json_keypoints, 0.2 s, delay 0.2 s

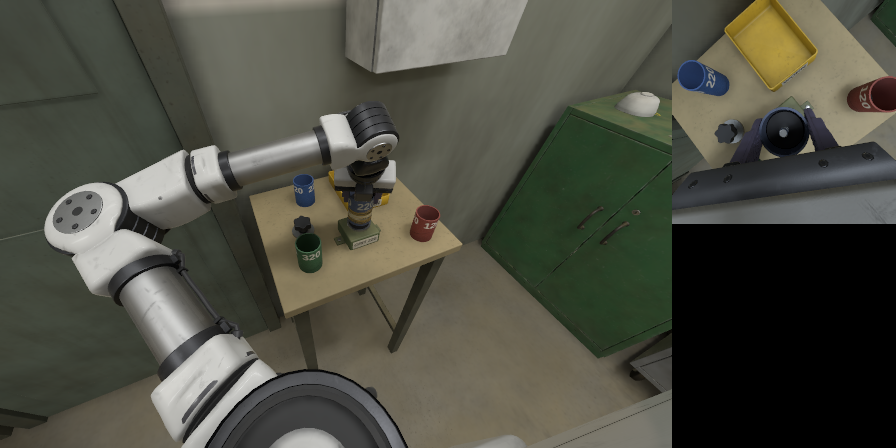R 664 -190 122, 41 -14 -90, -33 -95 0, 55. Camera 248 -21 500, 67 -18 -72, -26 -97 0
{"arm": {"points": [615.7, -173.2, 230.5, 676.7, -154.6, 122.2, 652.3, -225.2, 122.1]}}

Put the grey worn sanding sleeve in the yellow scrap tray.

{"arm": {"points": [616.9, -174.0, 303.9, 676.3, -160.2, 195.6, 654.9, -221.5, 195.5]}}
